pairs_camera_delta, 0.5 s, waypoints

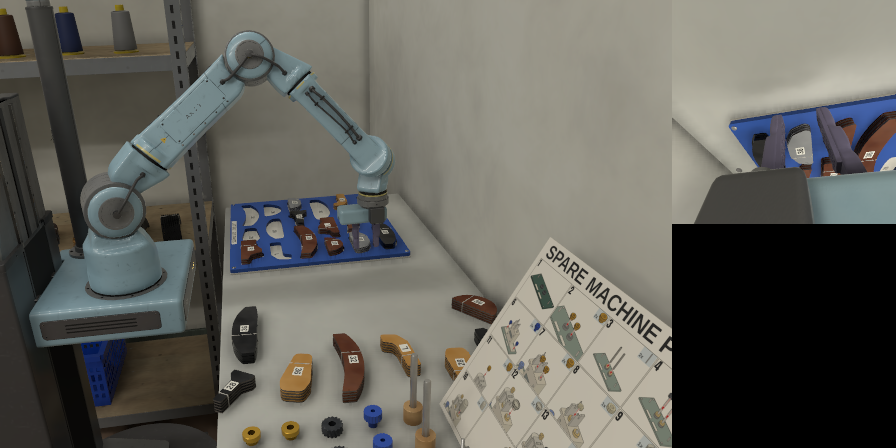R 84 38 1308, 3 93 37, -98 10 -16, 33. Base. Camera 1367, -3 -93 -37

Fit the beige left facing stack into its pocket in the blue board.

position x=+26 y=+76 z=-191 rotation rx=+0.0 ry=-0.9 rz=-0.4
